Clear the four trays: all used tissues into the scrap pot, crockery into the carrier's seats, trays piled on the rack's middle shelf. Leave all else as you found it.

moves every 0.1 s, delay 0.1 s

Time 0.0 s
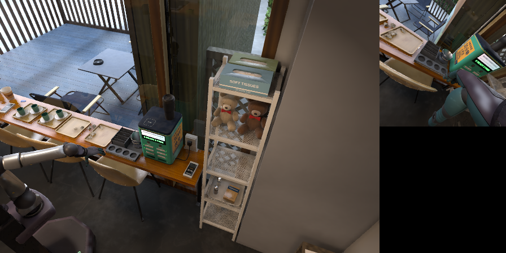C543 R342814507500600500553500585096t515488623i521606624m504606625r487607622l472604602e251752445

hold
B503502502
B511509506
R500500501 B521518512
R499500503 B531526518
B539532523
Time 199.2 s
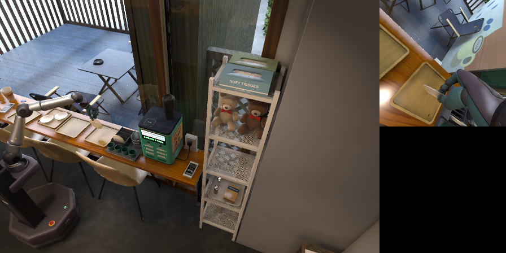C543 R305826619506593463541531586000t514540624i519552625m509552624r490543556l478542551e213771578

hold
hold
hold
R498499499
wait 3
B500499500
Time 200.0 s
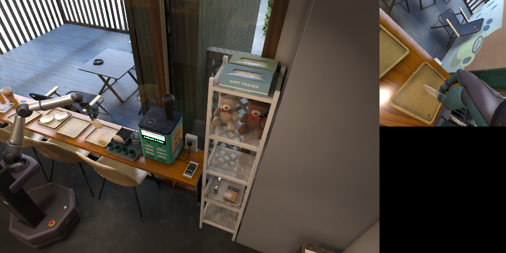C543 R305826619507593463541531586000t514540624i519552626m509552624r490543556l478542551e212771578

B500492500
B500481500
B500467500
B500455500
B501446500
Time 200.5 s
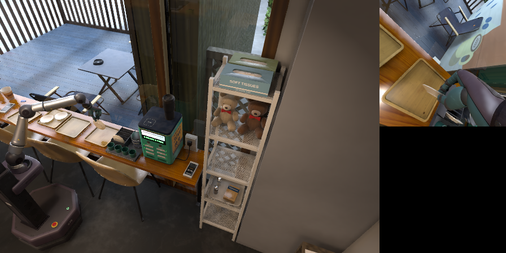C543 R317826614507593463541531586000t514540624i519552626m509552624r490543556l478542551e225771574

R500500499 B501441500
B500439500
B500441500
B500445500
B501453501
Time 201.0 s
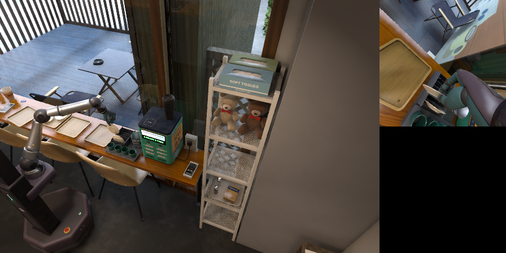C543 R348826602507593464541531586000t514540624i519552626m509552624r490543556l478542551e255771562

B501463501
B500476500
B500489500
hold
hold
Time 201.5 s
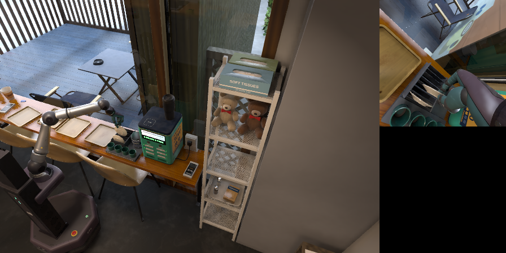C543 R358826598507593464541531586000t514540624i519552626m508552624r490543556l478542551e265771558

hold
hold
hold
hold
hold
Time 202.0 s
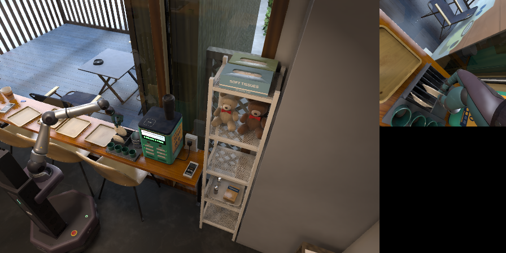C543 R358826598507593464541531586000t514540624i519552626m508552624r490543556l478542551e265771558

R500508499499502500500
R501518499498504501500
R501526500498504501500
R501530501
R500529501
R500528501
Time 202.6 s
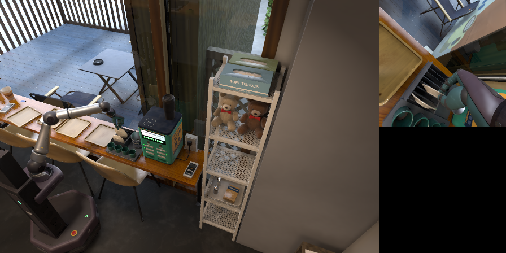C543 R359834599504592461544533584000t514540624i519552626m508552624r490543556l478542551e266773560

R500525500
R500521500
R499514500
Rt503519492i501488495m497489494
R499502499t501507498i500496499m499496499
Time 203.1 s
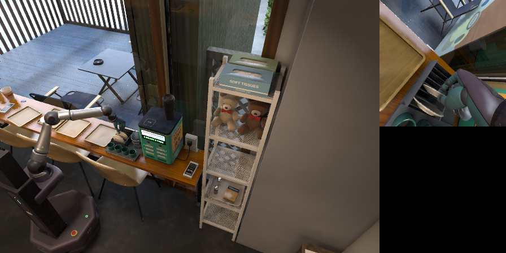C543 R359843599504592461544533584000t514540624i520552625m508552624r490543556l478542551e266774561

Rt500499500i499501500m500501500
Rt500497500i497503500m500503500
Rt500496500i499506500m501505500
Rt501491500i500509500m501510501r500498503l500498502
Ri501511500m499509501r500499503l500499502
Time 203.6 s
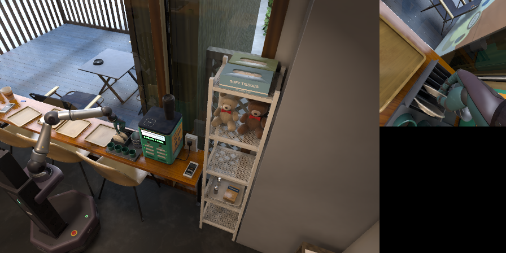C543 R359844599504592461544533584006t514535624i519555625m509556624r490543556l478542551e266774562

Rt501496500i502508500r500498506l501498505
Rr500499503l500499504
Rt500501500m499500500r500500502
Ri502501500r500500502l500500502
Ri502500500
